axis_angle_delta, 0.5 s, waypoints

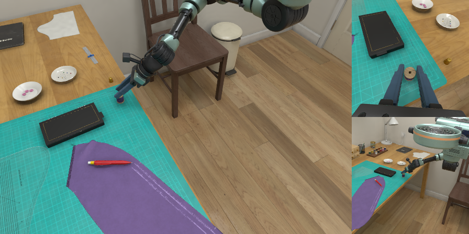R 525 -240 54, 64 -33 -70, -46 -89 0, 28. Camera 663 477 732, -30 -57 -76, -88 47 0

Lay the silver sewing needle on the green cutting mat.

position: 0.0 0.0 0.0; rotation: -0.78 -0.27 0.56 0.1; gripper: 0.0
